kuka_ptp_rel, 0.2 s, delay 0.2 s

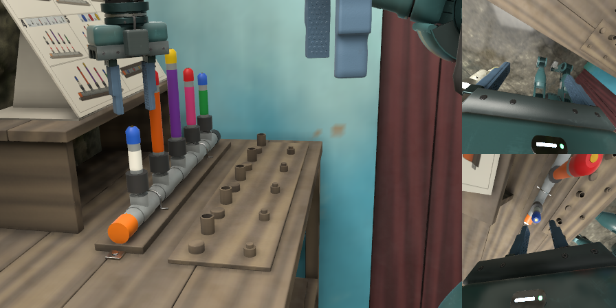R joints 105 21 -103 58 -74 91 -83, 593 -159 211, 0 0 -100, -88 -48 0, 40. L joints 129 54 -99 112 -60 102 -120, 368 224 321, 0 0 -100, 0 -100 0, 110. Torso joints 359. Base. Camera 453 629 365, -1 -96 -29, -100 2 -4

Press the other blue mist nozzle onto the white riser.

R: PTP_REL {A1 2.59, A2 3.87, A3 1.15, A4 11.37, A5 1.05, A6 0.23, A7 7.56}
